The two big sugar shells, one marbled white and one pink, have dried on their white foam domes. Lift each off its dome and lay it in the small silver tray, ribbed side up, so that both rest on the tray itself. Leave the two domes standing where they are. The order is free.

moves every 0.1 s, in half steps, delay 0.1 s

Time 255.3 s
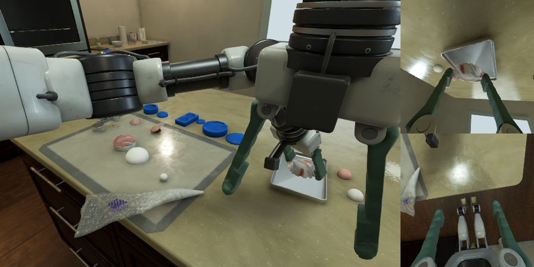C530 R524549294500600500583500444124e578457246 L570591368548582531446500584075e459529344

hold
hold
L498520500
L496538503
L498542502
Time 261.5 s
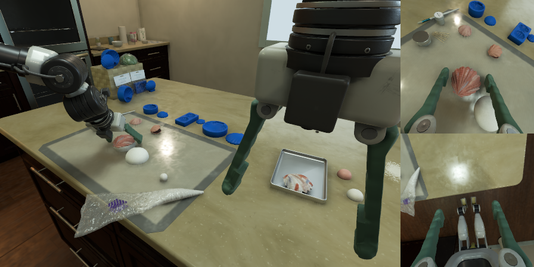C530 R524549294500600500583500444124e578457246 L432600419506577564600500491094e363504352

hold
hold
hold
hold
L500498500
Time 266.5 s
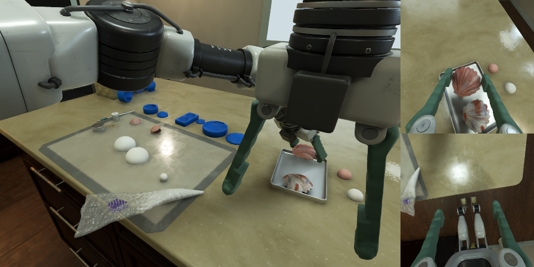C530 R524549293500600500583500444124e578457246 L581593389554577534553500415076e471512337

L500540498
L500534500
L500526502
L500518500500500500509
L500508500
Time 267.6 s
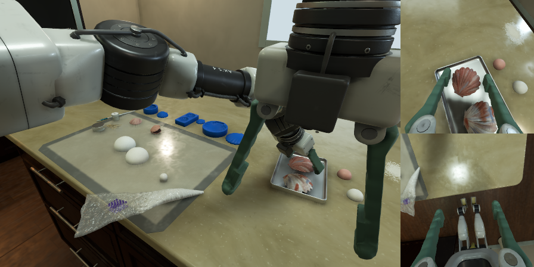C530 R524549294500600500583500444124e578457247 L581601389554577534553500415085e472516336

L491418495
L480412487498500500539
L466414477e452422533
L453426469
L448444465
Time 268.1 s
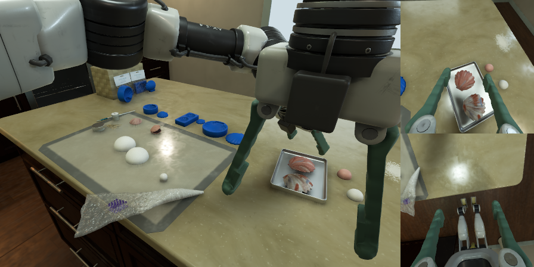C530 R524549294500600500583500444124e578457246 L575579385555576534553500416096e460498345

L453458469
L462470473
L470478478
L484490488
hold
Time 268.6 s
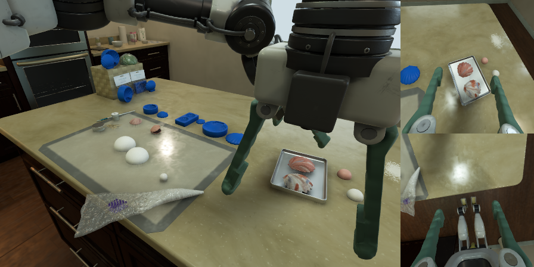C530 R524549294500600500583500444124e578457246 L565569377555576534553500415124e450490349

L500502500
hold
hold
hold
hold
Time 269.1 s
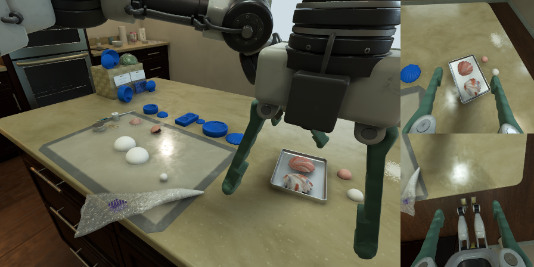C530 R524549294500600500583500444124e578457246 L564569377554577534553500415124e450490349

hold
hold
hold
hold
hold
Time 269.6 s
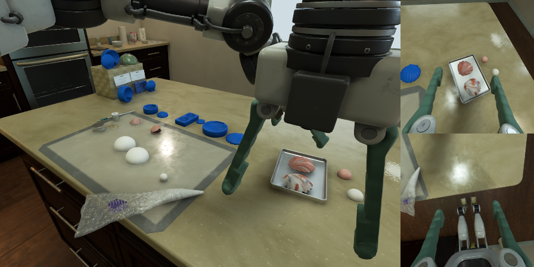C530 R524549294500600500583500444124e578457247 L564569377554577534553500415124e450490349

done
